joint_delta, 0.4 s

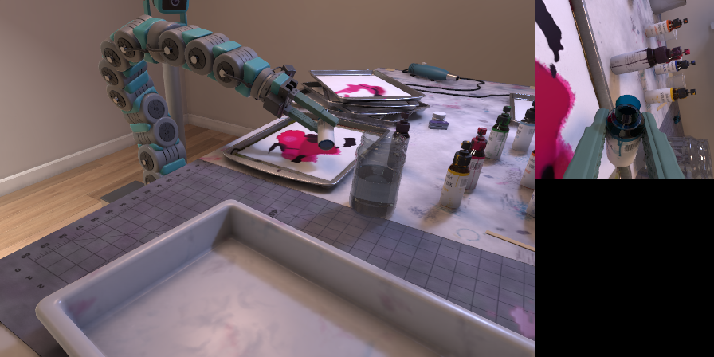R joints 4 -5 10 27 -15 7 -74, 587 -53 929, 91 7 -40, 40 -33 85, 30. Torso joints 204. Camera 854 -719 1178, -46 76 -46, 85 53 2

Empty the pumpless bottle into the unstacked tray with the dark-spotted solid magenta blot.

R510495498516423473412495
